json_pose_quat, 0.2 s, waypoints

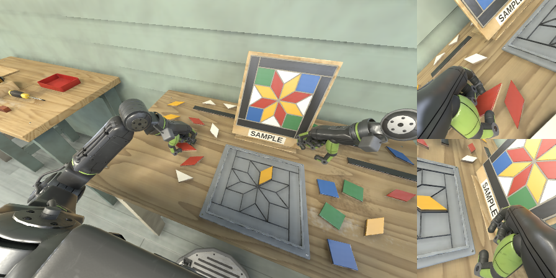R 502 -179 63, -9 8 -99, 60 80 1, 20, tips 16 22 106, 17 71 107, 7 43 74, -10 40 66, -21 39 59. L 411 226 36, -5 -11 -99, -92 40 0, 19, tips 17 -23 107, 17 -69 108, 6 -44 64, -10 -41 57, -22 -41 52. Base. Camera 97 27 475, 64 23 -73, 33 -94 0
{"right": {"position": [0.502, -0.179, 0.063], "rotation": [0.054, -0.318, -0.946, -0.023], "gripper": 0.020, "thumb": [0.016, 0.022, 0.106], "index": [0.017, 0.071, 0.107], "middle": [0.007, 0.043, 0.074], "ring": [-0.010, 0.040, 0.066], "little": [-0.021, 0.039, 0.059]}, "left": {"position": [0.411, 0.226, 0.036], "rotation": [0.053, 0.548, -0.834, 0.034], "gripper": 0.019, "thumb": [0.017, -0.023, 0.107], "index": [0.017, -0.069, 0.108], "middle": [0.006, -0.044, 0.064], "ring": [-0.010, -0.041, 0.057], "little": [-0.022, -0.041, 0.052]}, "base": [0.000, 0.000, 0.000]}

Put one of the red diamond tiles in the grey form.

{"right": {"position": [0.538, -0.225, 0.078], "rotation": [0.052, -0.435, -0.898, -0.029], "index": [0.017, 0.072, 0.107]}, "left": {"position": [0.422, 0.172, 0.038], "rotation": [0.052, 0.584, -0.809, 0.034], "gripper": 0.003, "thumb": [0.017, -0.028, 0.104], "index": [0.018, -0.062, 0.105], "middle": [0.006, -0.045, 0.063], "ring": [-0.010, -0.042, 0.056], "little": [-0.021, -0.041, 0.052]}, "base": [0.000, 0.000, 0.001]}
